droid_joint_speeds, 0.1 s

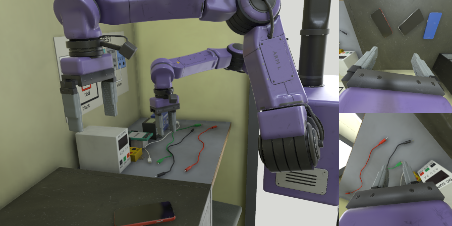R joints 115 21 74 87 83 103 -119, 503 -37 149, -3 1 -100, 52 86 -1, 40. L joints 165 -15 -42 91 54 -105 -8, 424 406 339, 0 0 -100, 0 100 0, 94. Torso joints 736. Base. Camera 22 838 512, 45 -85 -29, -89 -46 -5

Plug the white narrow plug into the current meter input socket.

[-0.36, -0.24, -0.13, -0.65, -0.04, -0.18, 0.26, 0.58, 0.00, 0.00, 0.00, 0.00, 0.00, 0.00, 0.00, 0.00, 0.000, 0.000, 0.000, 0.00]
